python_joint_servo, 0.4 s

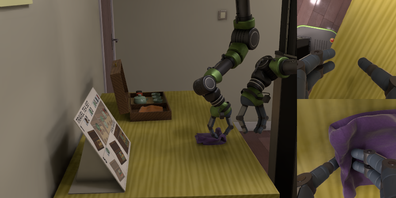R joints -28 -19 87 28 -97 42, 205 -96 17, 1 0 -100, 95 -32 1, 14, tips 0 -15 146, 12 16 146, -12 17 146. L joints -79 -36 114 -48 -86 -94, 200 140 128, 10 23 -97, 99 7 12, 36, tips 0 27 145, 12 -26 147, -12 -26 147. Torso joints 829. Base. Camera 907 1259 619, -26 -92 -27, -96 28 -3
right.servo_j([-0.489, -0.334, 1.519, 0.486, -1.686, 0.740])
right.gripper.move(0.014)
right.move_thumb(0.000, -0.015, 0.146)
right.move_index(0.012, 0.016, 0.146)
right.move_middle(-0.012, 0.017, 0.146)
left.servo_j([-1.379, -0.622, 1.981, -0.840, -1.505, -1.641])
left.gripper.move(0.036)
left.move_thumb(0.000, 0.027, 0.145)
left.move_index(0.012, -0.026, 0.147)
left.move_middle(-0.012, -0.026, 0.147)
torso.move(0.829)
base.move(0.000, 0.000, 0.000)

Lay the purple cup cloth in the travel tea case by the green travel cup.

right.servo_j([-0.487, -0.330, 1.508, 0.489, -1.687, 0.736])
right.gripper.move(0.000)
right.move_thumb(0.000, -0.007, 0.146)
right.move_index(0.012, 0.009, 0.147)
right.move_middle(-0.012, 0.010, 0.147)
left.servo_j([-1.378, -0.622, 1.983, -0.840, -1.504, -1.643])
left.gripper.move(0.037)
left.move_thumb(0.000, 0.028, 0.146)
left.move_index(0.012, -0.026, 0.146)
left.move_middle(-0.012, -0.026, 0.146)
